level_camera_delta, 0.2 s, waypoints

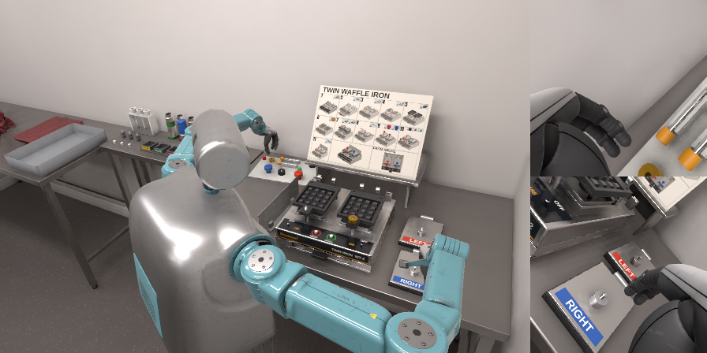R 358 796 688, 1 100 0, 29 0 96, 96, tips 15 -24 117, 21 117 118, 4 117 118. L -45 830 1528, 0 100 -1, -51 -1 -86, 36, tips 15 -21 124, 24 -73 125, 7 -72 125. Base. Camera 909, -5 54 84, 100 9 0

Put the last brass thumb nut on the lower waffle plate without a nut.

R500500500t499501500i500500500m500501500 L499508505501499500501t500501500i500500500m499500500 B500500500
